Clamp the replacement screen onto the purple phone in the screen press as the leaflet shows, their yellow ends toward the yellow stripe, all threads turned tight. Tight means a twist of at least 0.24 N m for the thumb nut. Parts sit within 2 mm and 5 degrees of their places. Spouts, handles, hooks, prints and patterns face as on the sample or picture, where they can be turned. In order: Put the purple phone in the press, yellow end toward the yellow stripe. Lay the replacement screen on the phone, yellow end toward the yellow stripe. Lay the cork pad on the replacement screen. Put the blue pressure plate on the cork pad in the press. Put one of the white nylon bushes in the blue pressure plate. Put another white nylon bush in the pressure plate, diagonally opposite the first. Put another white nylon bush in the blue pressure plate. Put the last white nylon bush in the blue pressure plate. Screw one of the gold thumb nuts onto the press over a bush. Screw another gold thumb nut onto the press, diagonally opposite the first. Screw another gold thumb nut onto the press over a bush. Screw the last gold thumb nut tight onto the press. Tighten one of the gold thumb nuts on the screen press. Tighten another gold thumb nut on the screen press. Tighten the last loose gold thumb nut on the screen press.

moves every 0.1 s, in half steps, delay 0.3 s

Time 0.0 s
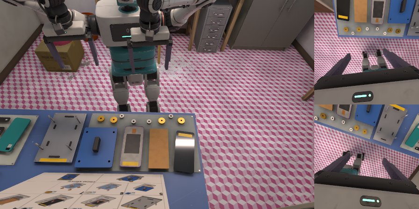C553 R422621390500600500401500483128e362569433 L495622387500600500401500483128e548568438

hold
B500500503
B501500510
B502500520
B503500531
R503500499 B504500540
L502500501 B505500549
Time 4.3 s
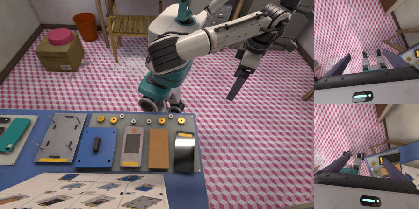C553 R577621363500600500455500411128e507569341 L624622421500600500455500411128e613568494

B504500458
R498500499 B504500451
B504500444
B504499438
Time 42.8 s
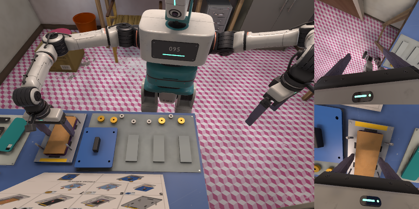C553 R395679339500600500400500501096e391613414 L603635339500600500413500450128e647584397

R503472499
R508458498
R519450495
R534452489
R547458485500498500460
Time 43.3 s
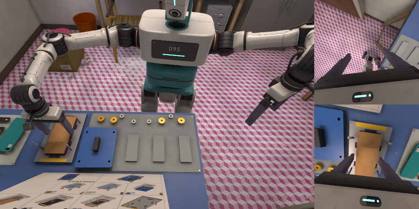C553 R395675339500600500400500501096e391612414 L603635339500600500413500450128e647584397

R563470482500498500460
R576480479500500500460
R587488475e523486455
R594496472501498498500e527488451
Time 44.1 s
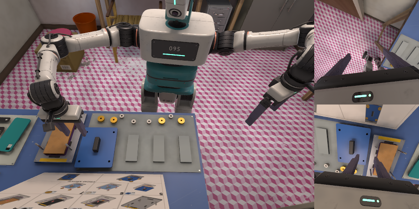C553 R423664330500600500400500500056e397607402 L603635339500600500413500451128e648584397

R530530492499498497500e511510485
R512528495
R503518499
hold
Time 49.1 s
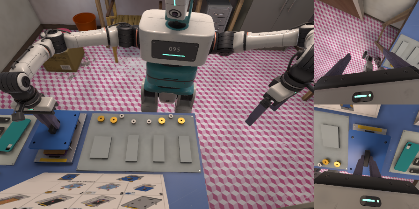C553 R395663339500600500400500501019e392609413 L603635339500600500413500450128e647584397

R499526502e499500502
R500522500
R500516500
R500512500
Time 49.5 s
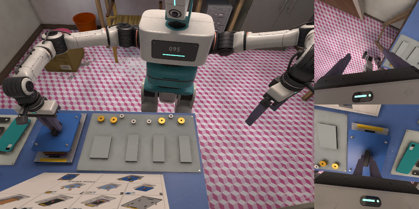C553 R395668339500600500400500501019e391611413 L603635339500600500413500450128e647584397

R500506500
hold
hold
R500502500500500500513
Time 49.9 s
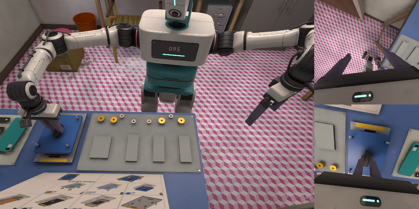C553 R395672339500600500400500501019e391611414 L603635339500600500413500450128e647584397

hold
hold
hold
hold
hold
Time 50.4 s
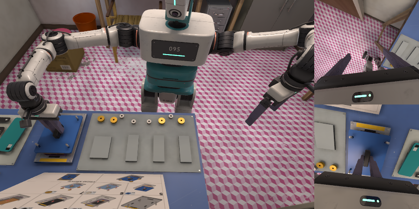C553 R395673339500600500400500501031e391611414 L603635339500600500413500450128e647584397

R500486500
R502472501
R510460506
R525458512500502500500
R554468523500506500500
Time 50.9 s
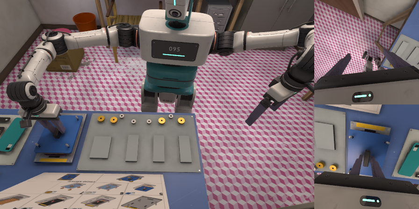C553 R395673339500600500400500501032e391611414 L603635339500600500413500450128e647584397

R579486535500508500500
R592496540500508500500
R596500542501510498500
R596500542501510498500e500490504
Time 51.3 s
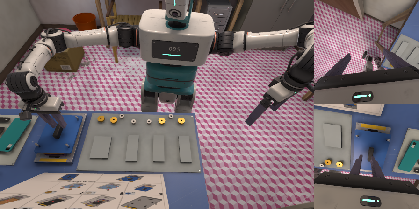C553 R401664342500600500400500503032e391609415 L603635339500600500413500450128e647584397

R597502540501510498500e502490497
R597502540501510498500
R598506541502508497500
R597512540501508498500
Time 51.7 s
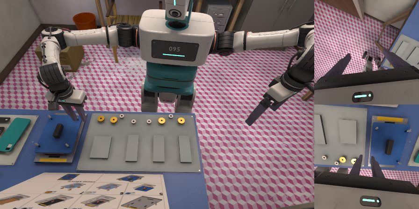C553 R421663350499600499400499510032e390609418 L603635339500600500413500450128e647584397

R594518541501510498500
R585528536501510498500
R572538531501508498500
R552548522501508498500e513504473
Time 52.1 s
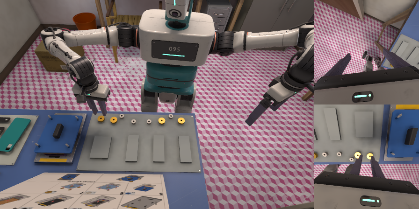C553 R442665359499600499401499516032e392608414 L603635339500600500413500450128e647584397

R535552515501508498500
R518546508
R507534504
R502518501
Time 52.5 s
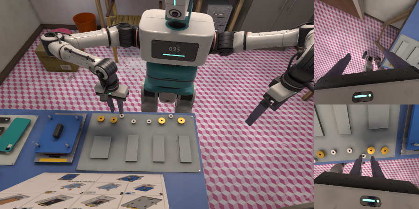C553 R457672366499600500403499523032e395609407 L603635339500600500413500450128e647584397

hold
hold
hold
R500506500
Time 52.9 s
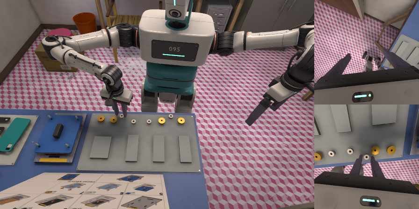C553 R460680367500600500403500525032e395611405 L603635339500600500413500451128e647584397

R500512500
R500516500
R500518500
R500518500
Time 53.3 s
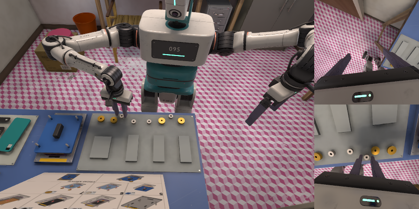C553 R460681367500600500403500525032e395611405 L603635339500600500413500450128e647584397

R500514500
hold
hold
R501500498500500500486
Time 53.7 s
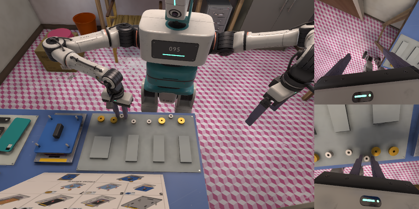C553 R460685367500600500403500525032e395613405 L603635339500600500413500450128e647584397

hold
R500500500
hold
R500500500500500500497
hold
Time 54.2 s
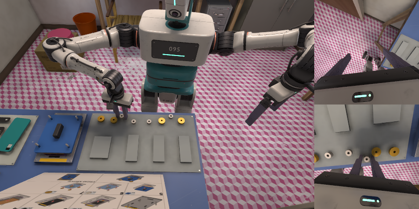C553 R460685367500600500403500525032e395613405 L603635339500600500413500450128e647584397

hold
R500486500
R497468501
R488448498
R476438498
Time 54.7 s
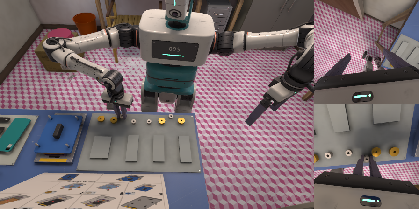C553 R460685367500600500403500525020e395613405 L603635339500600500413500450128e647584397

R459438495
R440446492
R422456488
R407466487e478498559
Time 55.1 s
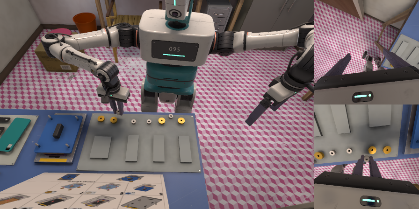C553 R456673366500600500403500525020e394610407 L603635339500600500413500450128e647584397

R398476486e482502556
R395484487e488504550
R393492486
R394496484
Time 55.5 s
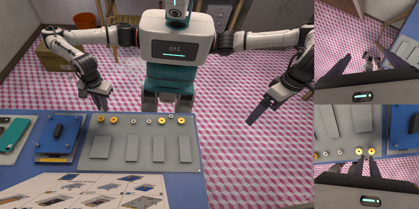C553 R438664364500600500403501525020e390609418 L603634339500600500413500451128e648584397

R392500483
R392502483
R393502486
R393504486
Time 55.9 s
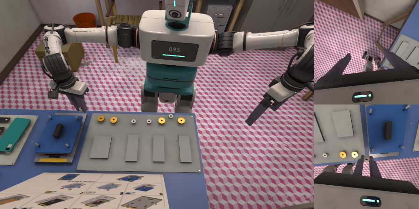C553 R415663361501600500403501525020e388611428 L603634339500600500413500450128e647585397

R399506484
R408508485
R433512488
R461512492499500502500
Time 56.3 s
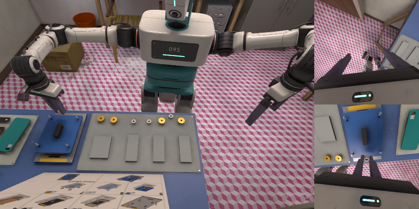C553 R395663358501600500403501525020e387612431 L603635339500600500413500450128e647585397

R484508496
hold
hold
hold
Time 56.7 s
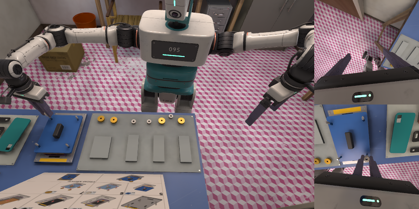C553 R379665356501600500403501525020e387612430 L603635339500600500413500450128e647585397

R500502500
R500506500
R500512500
R500516500
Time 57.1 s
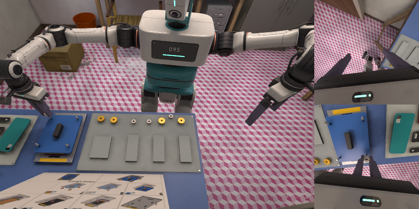C553 R379666356500600500403500525020e387613430 L603635339500600500413500450128e647585397

R500518500
R500520500
R500518500
R500514500
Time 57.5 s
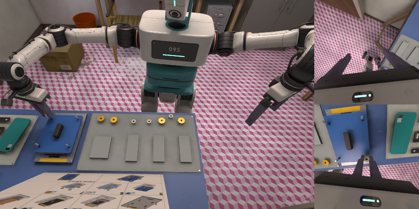C553 R379668356500600500403500525020e387613430 L603635339500600500413500450128e647585397

hold
hold
R500500500
hold
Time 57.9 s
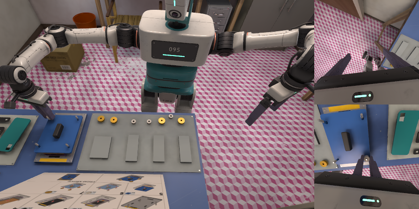C553 R379672356500600500403500525020e387614430 L603635339500600500413500450128e647585397

R500502500
R500508500
R500514500
R500516500e501496503
R500514500
hold
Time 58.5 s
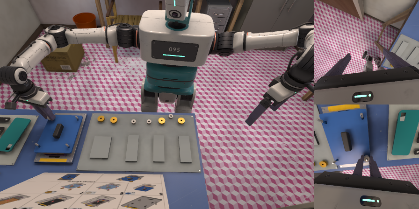C553 R379673356500600500403500525020e387614430 L603635339500600500413500450128e647585397

hold
hold
R500502500500500500512
hold
hold
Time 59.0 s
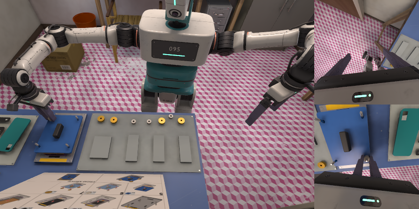C553 R379675356500600500403500525020e387613431 L603635339500600500413500450128e647584397

hold
hold
hold
R500486500
R500470500
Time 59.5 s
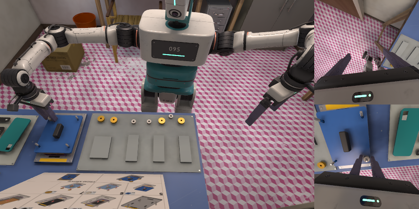C553 R379675356500600500403500525032e387614431 L603635339500600500413500450128e647584397

R503452499
R513444501
R543458501
R574480503
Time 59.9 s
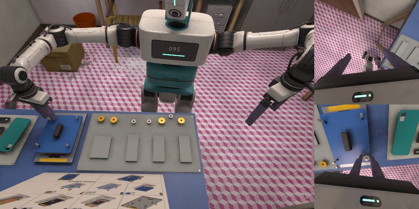C553 R379671356500600500403500525032e387613431 L603635339500600500413500450128e647584397

R595492503
R605498504
R607500505
R607502505e506488478
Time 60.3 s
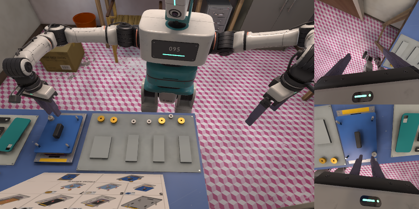C553 R391663356499600499403500525032e387612430 L603635339500600500413500450128e647584397

R608502503
R608500503
R607502505
R608502503
